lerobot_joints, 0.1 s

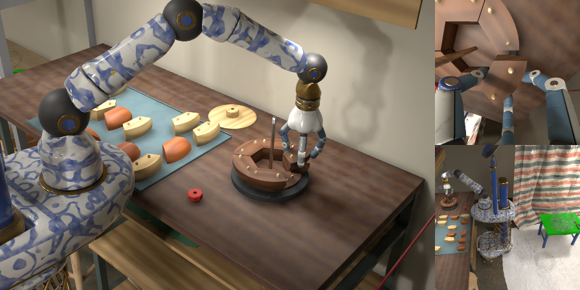R joints 24 51 -20 70 18 61 44, 549 -331 125, 1 0 -100, 1 -100 0, 57, tips 0 -45 147, 28 17 146, -27 17 145. Torso joints 578. Base. Camera -479 -956 918, 62 56 -54, 67 -74 1
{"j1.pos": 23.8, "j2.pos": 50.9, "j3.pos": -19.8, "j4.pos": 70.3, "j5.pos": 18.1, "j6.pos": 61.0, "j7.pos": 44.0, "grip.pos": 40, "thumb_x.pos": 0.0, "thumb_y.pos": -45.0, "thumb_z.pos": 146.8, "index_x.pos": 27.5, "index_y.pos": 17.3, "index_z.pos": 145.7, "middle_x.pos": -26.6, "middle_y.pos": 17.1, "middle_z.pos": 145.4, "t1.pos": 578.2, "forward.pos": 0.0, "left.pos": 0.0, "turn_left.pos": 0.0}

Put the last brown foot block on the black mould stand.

{"j1.pos": 24.2, "j2.pos": 51.6, "j3.pos": -19.4, "j4.pos": 70.0, "j5.pos": 18.5, "j6.pos": 60.9, "j7.pos": 43.7, "grip.pos": 29, "thumb_x.pos": 0.0, "thumb_y.pos": -23.6, "thumb_z.pos": 141.8, "index_x.pos": 23.6, "index_y.pos": 2.8, "index_z.pos": 142.5, "middle_x.pos": -22.5, "middle_y.pos": 1.8, "middle_z.pos": 141.6, "t1.pos": 578.2, "forward.pos": 0.0, "left.pos": 0.1, "turn_left.pos": 0.0}
